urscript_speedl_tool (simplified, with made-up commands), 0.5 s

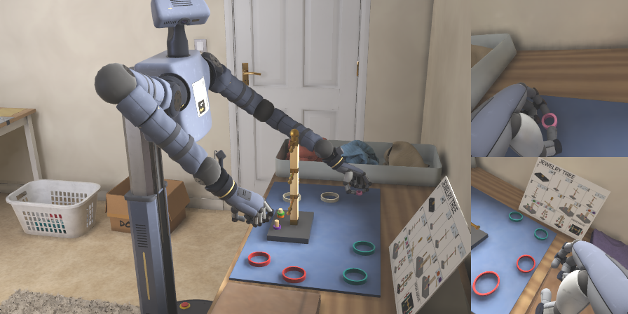R 22 671 1273, 4 95 29, 99 0 -14, 22, tips 17 21 106, 16 73 108, 6 44 74, -10 40 66, -21 39 59. L 442 847 1805, 12 89 -45, -97 0 -25, 10, tips 18 -28 107, 18 -64 108, 6 -44 68, -10 -41 60, -21 -40 54. Base. Camera 892, -1 35 94, 100 4 0

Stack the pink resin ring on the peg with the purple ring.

right: speedl(in_tool([0.000, 0.000, 0.000, 0.00, 0.00, 0.00]), a=5)
right: rq_move(196)
right: set_thumb([0.000, 0.000, 0.000])
right: set_index([0.000, 0.000, 0.000])
right: set_middle([0.000, 0.000, 0.000])
right: set_ring([0.000, 0.000, 0.000])
right: set_little([0.000, 0.000, 0.000])
left: speedl(in_tool([-0.040, 0.214, -0.070, 0.05, 0.00, -0.12]), a=5)
left: rq_move(255)
left: set_thumb([-0.001, -0.004, -0.002])
left: set_index([0.001, 0.002, -0.002])
left: set_middle([0.000, -0.002, -0.004])
left: set_ring([-0.002, -0.002, -0.004])
left: set_little([0.000, 0.000, 0.000])
set_base([0.000, 0.000, 0.000])
